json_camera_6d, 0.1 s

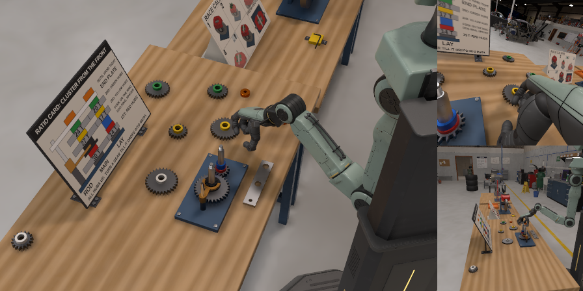R 73 -15 1901, -27 74 62, -46 -66 59, 25, tips 22 25 129, 22 87 130, 8 53 89, -13 48 80. Base. Camera 1464, 0 -67 -75
{"arm": {"position": [0.073, -0.015, 1.901], "rotation": [-0.845, 0.125, -0.520, -0.462, -0.660, 0.592], "gripper": 0.025, "thumb": [0.022, 0.025, 0.129], "index": [0.022, 0.087, 0.130], "middle": [0.008, 0.053, 0.089], "ring": [-0.013, 0.048, 0.080]}, "base": [0.000, 0.000, 0.000]}

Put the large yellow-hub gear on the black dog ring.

{"arm": {"position": [0.073, -0.015, 1.901], "rotation": [-0.845, 0.125, -0.520, -0.462, -0.661, 0.592], "gripper": 0.025, "thumb": [0.022, 0.025, 0.129], "index": [0.022, 0.087, 0.130], "middle": [0.008, 0.052, 0.089], "ring": [-0.013, 0.048, 0.079]}, "base": [0.044, 0.000, 0.003]}
